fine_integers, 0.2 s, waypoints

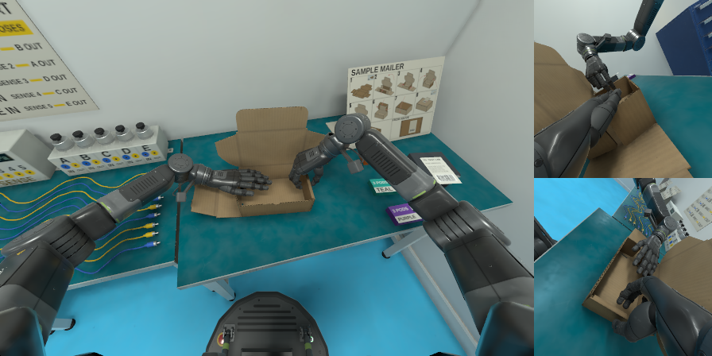R 484 -127 67, 1 -10 -99, -5 99 -10, 26, tips 15 26 125, 24 67 125, 6 67 125, -11 44 80, -22 39 59. L 463 76 8, -12 -47 -88, -7 88 -46, 29, tips 50 -105 74, 27 -144 97, 4 -154 102, -18 -145 98, -40 -123 84. Base. Head 0 47. Camera 116 0 570, 61 0 -79, 0 -100 0
48386,-12672,6716,-745,31261,-1640,2606,1500,2578,12464,2387,6677,12486,628,6691,12507,-1112,4385,8026,-2170,3913,5949,46307,7646,846,640,-29169,7200,2870,5040,-10489,7417,2687,-14358,9723,418,-15360,10165,-1767,-14470,9759,-3963,-12326,8422,0,0,0,-8,8202

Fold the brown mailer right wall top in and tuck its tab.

48367,-12669,9498,-744,31377,-4,2616,1480,2630,12483,2395,6638,12489,625,6667,12456,-1012,4085,7026,-2156,3914,5954,46073,7603,227,662,-29081,7168,2972,5440,-10389,7517,2689,-14362,9672,430,-15301,10230,-1763,-14500,9724,-3922,-12327,8522,-10,-4,1,-8,8202
